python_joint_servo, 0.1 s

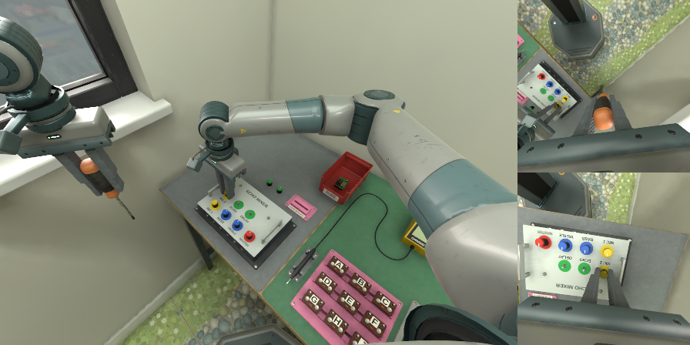R joints 78 18 -90 101 -102 89 -42, 556 -8 63, 0 0 -100, 82 57 0, 18. L joints 113 49 -103 127 -75 85 -103, 477 227 255, 1 0 -100, -3 100 0, 29. Torso joints 707. Base. Head -12 49. Camera 133 -15 629, 64 -14 -75, -21 -98 0
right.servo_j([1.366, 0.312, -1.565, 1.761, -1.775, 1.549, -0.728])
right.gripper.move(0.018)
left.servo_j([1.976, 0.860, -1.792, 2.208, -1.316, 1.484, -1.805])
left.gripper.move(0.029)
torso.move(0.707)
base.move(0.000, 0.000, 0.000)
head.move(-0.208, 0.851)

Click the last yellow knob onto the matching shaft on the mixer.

right.servo_j([1.363, 0.311, -1.567, 1.758, -1.779, 1.546, -0.730])
right.gripper.move(0.000)
left.gripper.move(0.000)
head.move(-0.206, 0.851)
